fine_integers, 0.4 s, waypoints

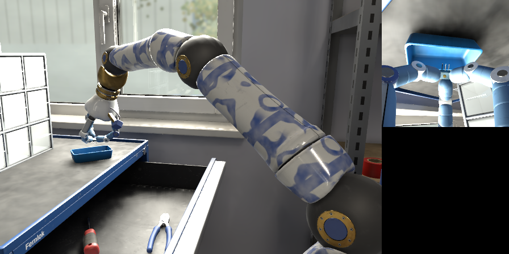R 196 -700 201, 17 -42 -89, 90 -31 32, 9, tips 0 -16 133, 12 8 133, -6 4 132. Camera 472 234 440, -53 -82 -21, -84 55 1
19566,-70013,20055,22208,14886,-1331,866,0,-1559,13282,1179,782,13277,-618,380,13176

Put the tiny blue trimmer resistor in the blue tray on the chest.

20281,-73160,19710,22168,14053,-1492,0,0,-1134,12997,779,182,12977,-458,293,12991
